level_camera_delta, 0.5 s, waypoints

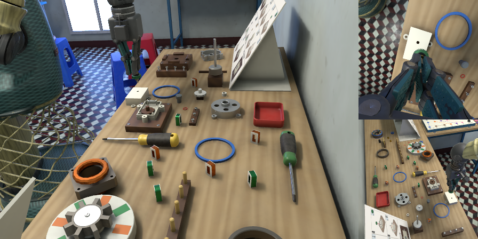R -163 302 838, 0 100 0, 98 0 -19, 4. Camera 423, -4 51 86, 100 8 0

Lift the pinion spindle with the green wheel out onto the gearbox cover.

R492527519501500500496
